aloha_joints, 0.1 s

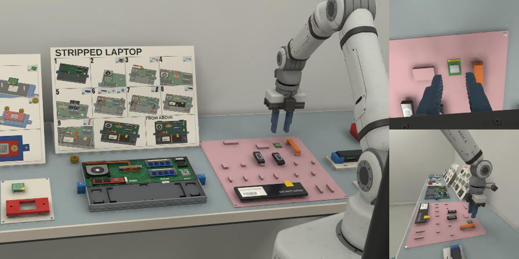R joints 17 45 90 0 45 -3, 631 -173 60, 0 0 -100, -25 -97 0, 30. Torso joints 493. Base. Camera -715 975 923, 75 -47 -46, -49 -87 8
[0.296, 0.781, 1.573, 0.006, 0.792, -0.047, 0.27, 0.493, 0.000, 0.000, 0.000]

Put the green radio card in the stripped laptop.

[0.295, 0.794, 1.577, 0.004, 0.773, -0.048, 0.27, 0.493, 0.000, 0.000, 0.000]
